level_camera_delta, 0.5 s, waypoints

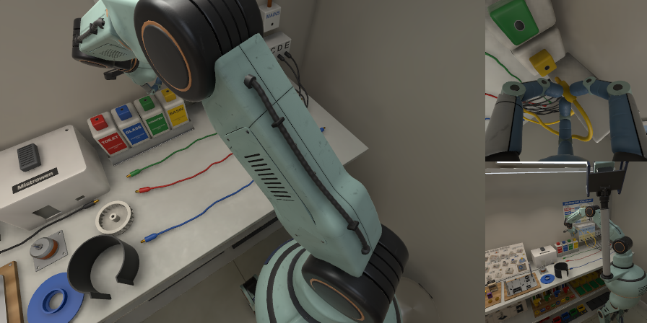R -244 465 598, 20 77 61, 25 -64 73, 13, tips 0 -13 131, 13 7 132, -14 6 132. Base. Head -32 58. Camera 695, 0 85 53, 100 0 0

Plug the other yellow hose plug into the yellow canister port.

R500518501501500499487t500498501i490499494m510499494 B500500500
